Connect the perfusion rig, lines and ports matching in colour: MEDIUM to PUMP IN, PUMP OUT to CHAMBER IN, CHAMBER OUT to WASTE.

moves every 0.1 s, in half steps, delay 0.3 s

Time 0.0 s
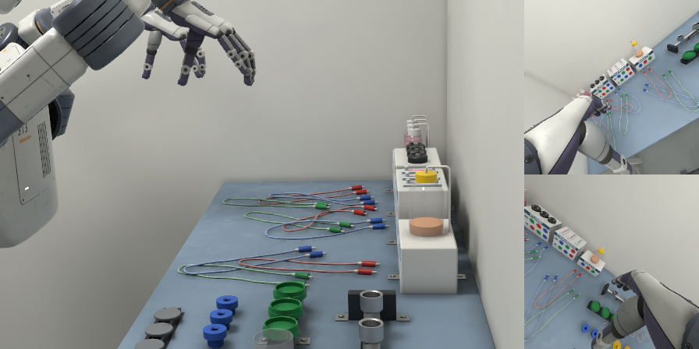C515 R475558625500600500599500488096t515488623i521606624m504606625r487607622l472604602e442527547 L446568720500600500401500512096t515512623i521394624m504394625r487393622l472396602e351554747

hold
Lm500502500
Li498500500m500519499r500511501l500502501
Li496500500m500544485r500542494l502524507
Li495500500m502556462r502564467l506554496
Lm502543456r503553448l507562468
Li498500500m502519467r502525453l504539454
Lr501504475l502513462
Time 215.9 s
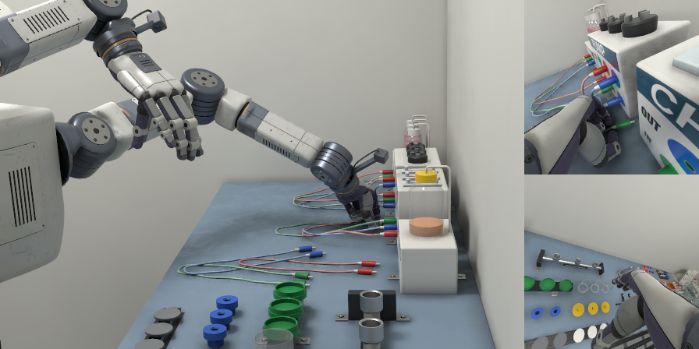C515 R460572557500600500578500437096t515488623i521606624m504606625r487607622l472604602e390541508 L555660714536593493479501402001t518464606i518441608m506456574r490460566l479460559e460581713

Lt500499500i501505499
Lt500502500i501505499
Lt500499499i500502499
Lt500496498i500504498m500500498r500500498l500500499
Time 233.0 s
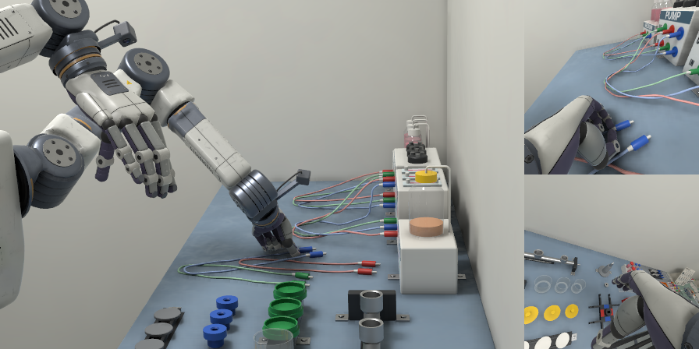C515 R455572511500600500578500438096t515488623i521606624m504606625r487607622l472604602e385541461 L507660675542591507517500401000t518464605i519447607m506457568r490459560l478460555e434564673

L501436512
L504428519500502500500
L513432538500504502500
L523438559500506502500
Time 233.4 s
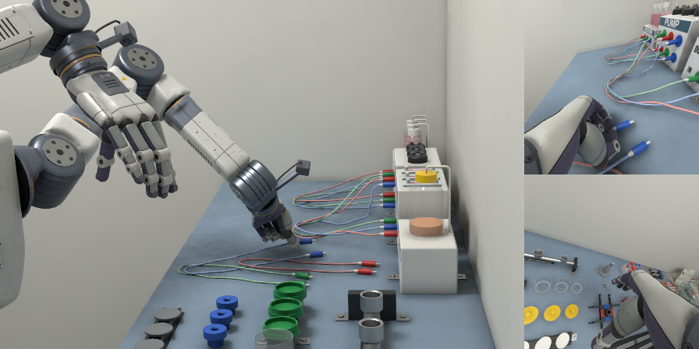C515 R455572511500600500578500438096t515488623i521606624m504606625r487607622l472604602e385541461 L508653677542591507517500401000t518464605i519447607m506457567r490459560l478459554e432562673

L535450577498510502500
L546458582498512504500
L564470566498514504500t500497499i500503499m500499500
L582482540498516504500m500499499l500500499
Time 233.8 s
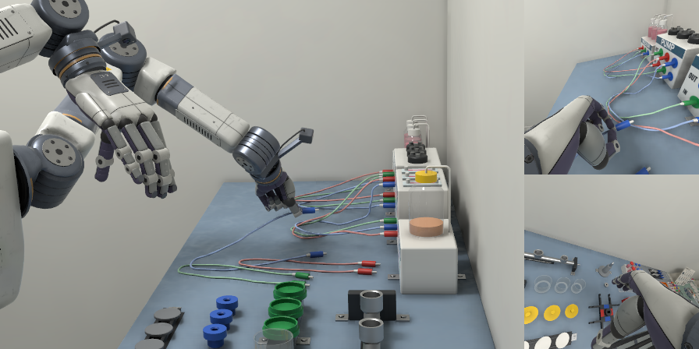C515 R455572510500600500578500438096t515488623i521606624m504606625r487607622l472604602e385541461 L511640686541591505513500401000t518464605i519447607m506457567r490459560l478459554e425556673

L596494510498514504500t501496498i501504498m500499498r499499498
L596504488498512504500t500495498i501505498m500500497l500499498
L587512478500508504500t500494498i501505497m500500497r500499498
L575516483500506502500i501506497r500499498l500499498
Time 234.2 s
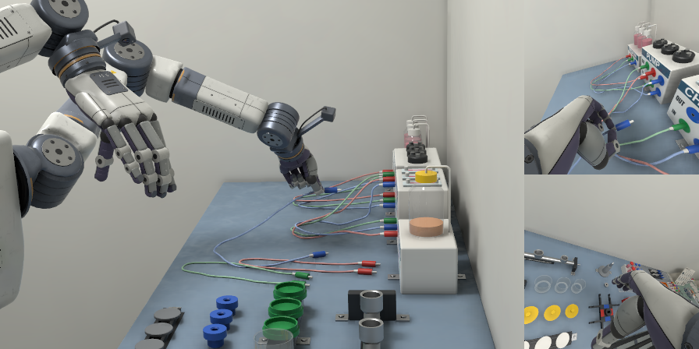C515 R455572511500600500578500438096t515488623i521606624m504606625r487607622l472604602e385541461 L525634698538592499503497400000t518464606i519448608m506456566r490459559l478459554e428559673

L556518489i501505497
L541518493t501496498i501504498m500500501l501500500
L523512497r500500501
Lt500497499i500503499m500500502l501501501
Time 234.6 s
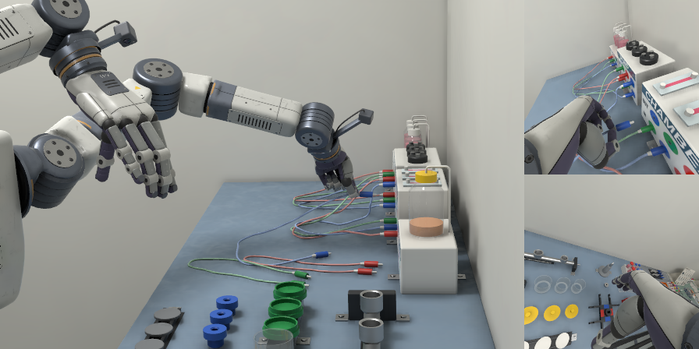C515 R455573510500600500578500438096t515488623i521606624m504606625r487607622l472604602e385541461 L542636694536593495497496400000t518463606i519448608m506456563r490457557l478458552e442569671

Lm500500502r500501502l500501502
Li500503498
hold
hold
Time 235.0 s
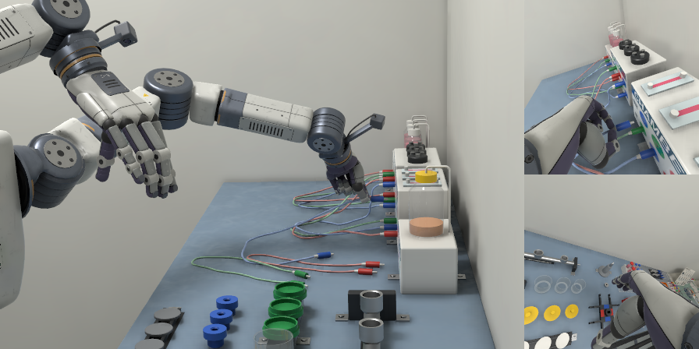C515 R455572511500600500578500438096t515488623i521606624m504606625r487607622l472604602e385541461 L547639694536593495497496400000t518463606i519448608m506456565r490458557l479459552e447574670

hold
hold
L513496496
L521494493
L521496493
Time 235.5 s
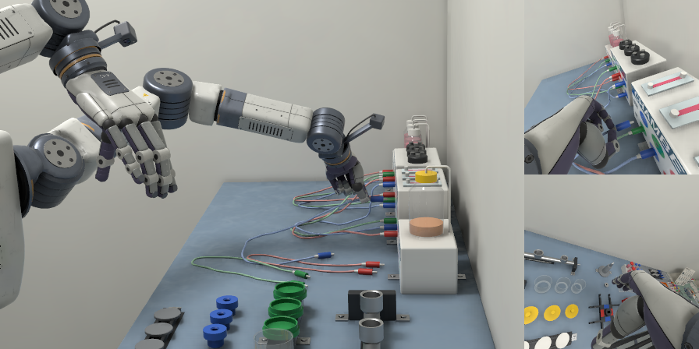C515 R455572511500600500578500438096t515488623i521606624m504606625r487607622l472604602e385541461 L547638694536593495497496400000t517463607i519448608m506456566r490458559l478459554e447574670

L514498498
L516500498
L520498498
L516500498
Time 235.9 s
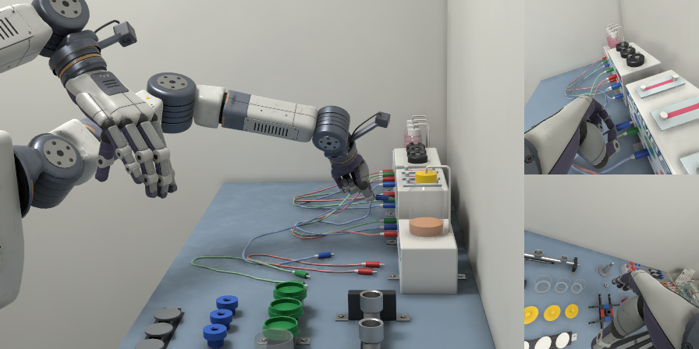C515 R455573511500600500578500438096t515488623i521606624m504606625r487607622l472604602e385541461 L550638693536593495497496400000t517463607i519448608m506456566r490458559l478459554e449576669

Lt502496498i501504498m500500501
Lt502495498i501505498m500500499
Lr500499499l501500499
Lt502494497i501506497m500499498r500499498l500499498
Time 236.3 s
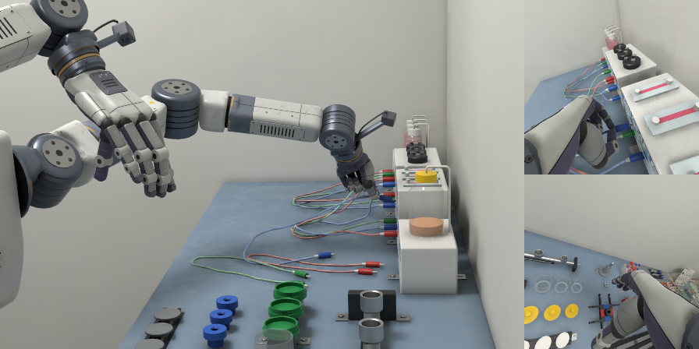C515 R454572511500600500578500438096t515488623i521606624m504606625r487607622l472604602e385541461 L552637693536593496498496400000t516463606i519447608m506456566r490458559l478459554e452579668

Lt502493497i501507496m500499498
L504504499r500499498
L498500500l500500499
L490500501m500500499
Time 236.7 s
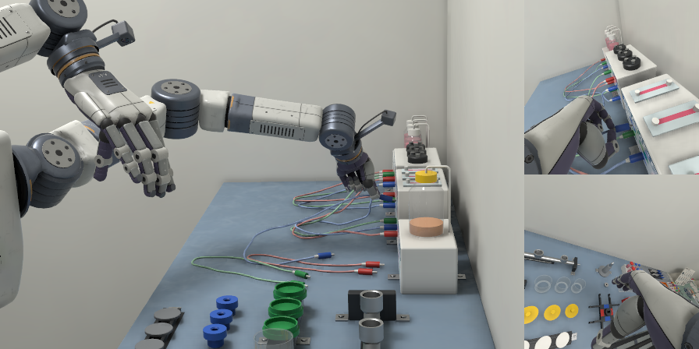C515 R454572511500600500578500438096t515488623i521606624m504606625r487607622l472604602e385541461 L552637693536593496498496400000t516463606i519447608m507455565r490458558l478459553e452579668

L482498502
L476500501t501495498i501505498
L474504501t501497498i501504498m500501501r500500501l501500501
L484504500m500501502r500501502
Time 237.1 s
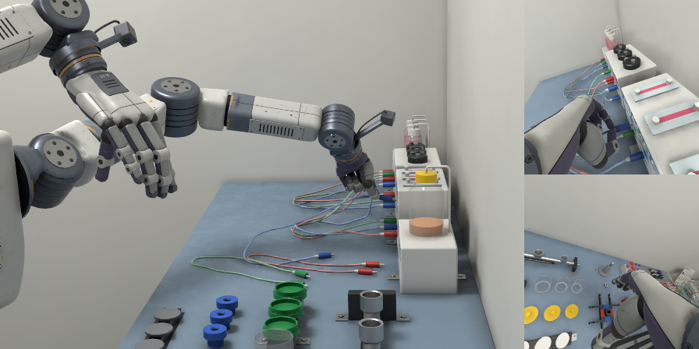C515 R455573510500600500578500438096t515488623i521606624m504606625r487607622l472604602e385541461 L551637693536593495497496400000t517463606i519448608m507455563r490457556l478458551e451577668

Lt501496498m500501503l501501502
Lr500501502
hold
hold
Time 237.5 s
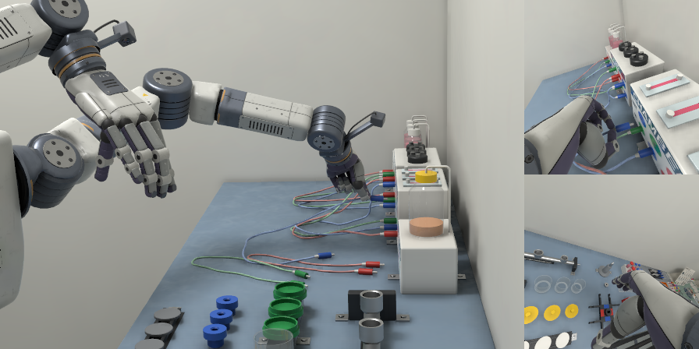C515 R455572511500600500578500438096t515488623i521606624m504606625r487607622l472604602e385541461 L547637693536593496497496400000t517463606i519448608m507456564r490457557l478458552e447574670

hold
Lm500500501
Lt500497499i500503499m500499500
Lt501496498i501504498m500500499r500499499l500499499
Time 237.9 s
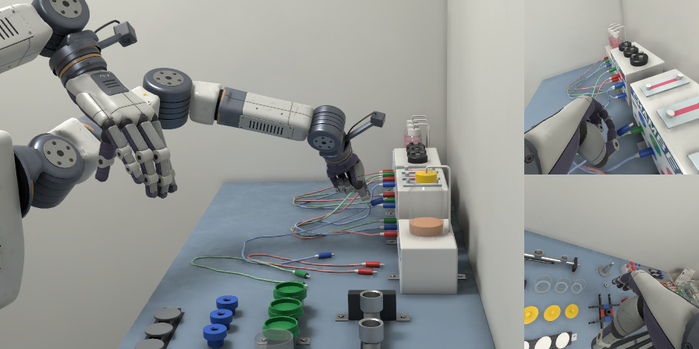C515 R455572511500600500578500438096t515488623i521606624m504606625r487607622l472604602e385541461 L547637693536593495497496400000t517461606i520450607m507456566r490458559l479459553e447574670

Lt501495498m500499498r499499498
Lt501494497i501505497m500500498l500499498
Lm500499498r500500498
Lt500498499i499501499
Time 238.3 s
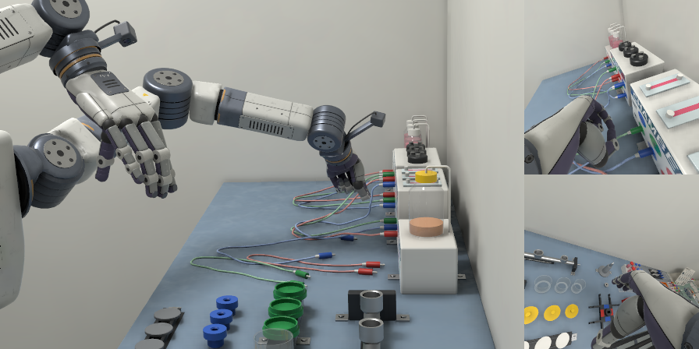C515 R455572511500600500578500438096t515488623i521606624m504606625r487607622l472604602e385541461 L547637693536593495497496400000t517461606i520450607m507455566r490458559l479459553e447574670

Lt500499499m500500501r500500501l501500501
Lm500501503r500501502l501501502
Lr500501503l501501503
Li500501499m500501503l500501502
